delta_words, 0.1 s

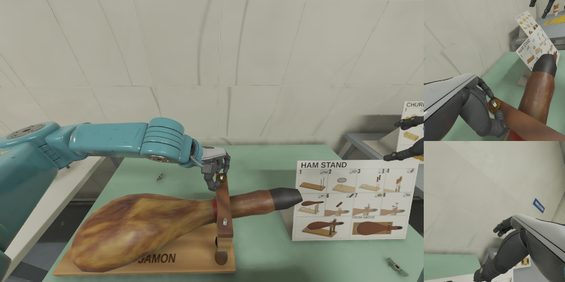R 487 230 304, 4 77 64, 54 -56 63, 90, tips 15 -6 124, 21 99 125, 4 99 125. L 29 341 264, 27 95 -16, -49 0 -87, 20, tips 17 -22 107, 17 -71 107, 6 -44 67. Base. Head 14 37. Camera 615, 0 60 80, 100 0 0

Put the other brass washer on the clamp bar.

Rt500500500i500500500m500500500 L right 0 open 3t500502500i500497500m500500506 B500500500 E499500
